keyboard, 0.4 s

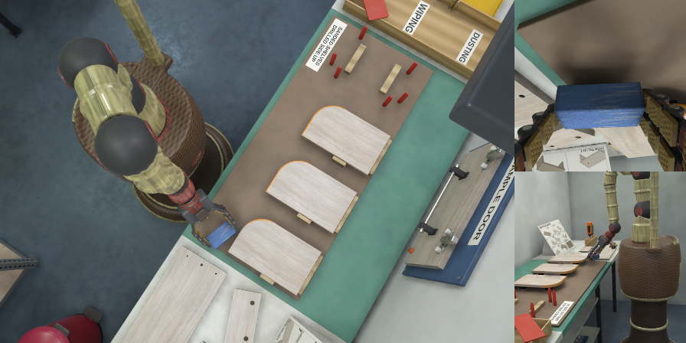R -126 1350 50, 41 77 -49, 77 0 64, 89. Base. Camera 1417, 0 98 18, 100 0 0

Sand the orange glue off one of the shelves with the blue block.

> d43 r1 w38 e14 x13
